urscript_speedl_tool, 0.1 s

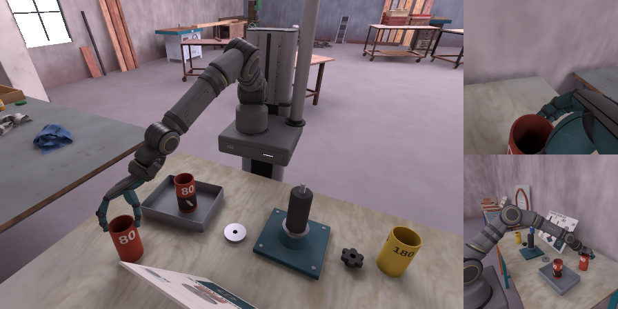R -256 428 379, 7 87 -49, -99 0 -14, 54, tips 13 7 105, 18 73 106, 3 75 105. Base. Camera 532, -1 54 84, 100 1 0

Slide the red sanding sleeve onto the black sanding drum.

speedl(in_tool([-0.004, 0.000, 0.005, 0.00, 0.00, 0.00]), a=5)
rq_move(95)
set_thumb([0.000, 0.000, 0.000])
set_index([0.000, 0.000, 0.000])
set_middle([0.001, -0.012, -0.005])
set_base([0.000, 0.000, 0.00])
